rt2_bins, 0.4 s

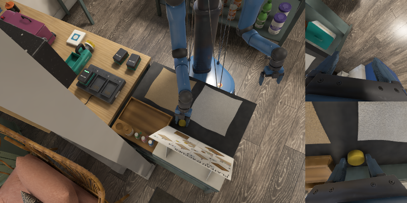R 611 -235 875, 38 -14 -91, 36 93 1, 55. L 404 321 916, 26 0 -97, 0 100 0, 94. Base. Camera 1051 -235 2278, -39 -12 -91, 3 99 -14

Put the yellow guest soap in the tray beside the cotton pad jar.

0 128 127 133 128 128 128 148 128 128 128 128 128 128 0 128 128 128
